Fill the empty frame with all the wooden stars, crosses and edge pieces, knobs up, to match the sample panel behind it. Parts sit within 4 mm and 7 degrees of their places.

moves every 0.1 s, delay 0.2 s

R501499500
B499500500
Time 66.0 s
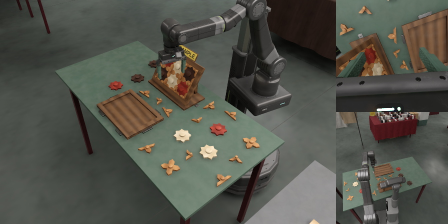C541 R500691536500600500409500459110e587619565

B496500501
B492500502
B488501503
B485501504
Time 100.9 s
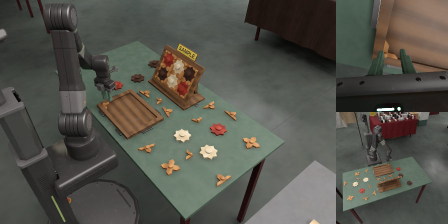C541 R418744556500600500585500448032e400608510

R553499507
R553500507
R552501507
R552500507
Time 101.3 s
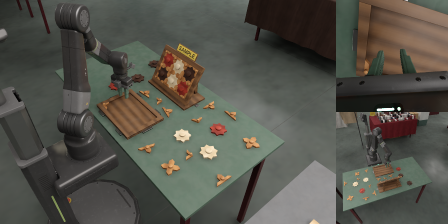C541 R443742560499600500585500448032e411610515

R552500507
R552501507
R551502507
R547505506
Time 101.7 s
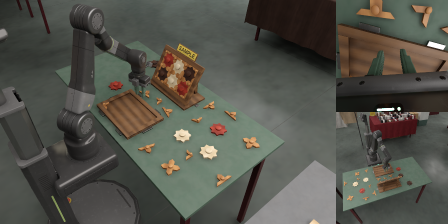C541 R463743563500600500585500448032e423615520

R541508505
R527511503
R513512501
R504507500
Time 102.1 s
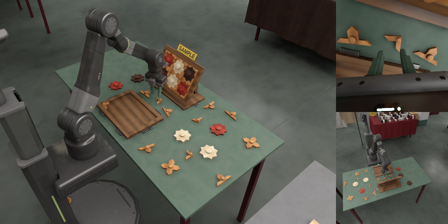C541 R483746566500600500585500448032e433622525

R501502499
hold
hold
hold
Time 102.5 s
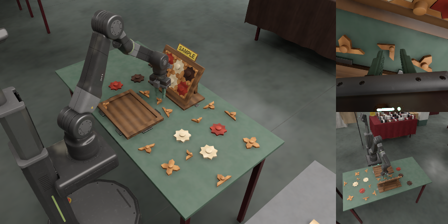C541 R485748567500600500585500448032e435623527

hold
hold
R498499499
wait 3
R500506500
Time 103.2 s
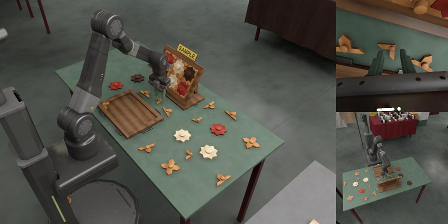C541 R484748567500600500585500448032e435623526

R500513500
R500514500
R500511499
R499507499
R499505499
